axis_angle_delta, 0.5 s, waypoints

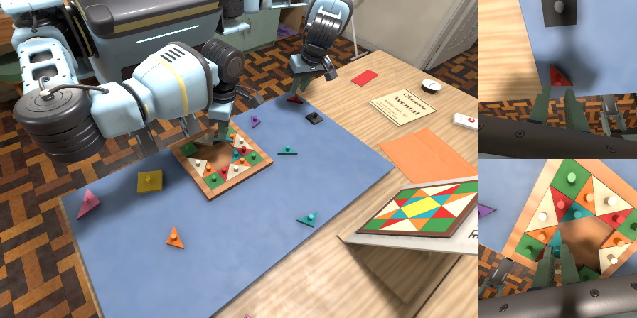R 379 17 84, 0 0 -100, 71 -70 1, 11. L 347 338 80, -19 7 -98, -35 -94 0, 22. Base. Camera 786 -258 578, -48 40 -78, 60 80 4

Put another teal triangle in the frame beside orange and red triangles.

right position: -0.1 0.0 -2.4; rotation: -0.05 -0.09 1.00 0.2; gripper: 0.0
left position: 0.0 0.0 -2.4; rotation: 0.00 0.00 1.00 0.5
base: 0.1 -0.1 0.0
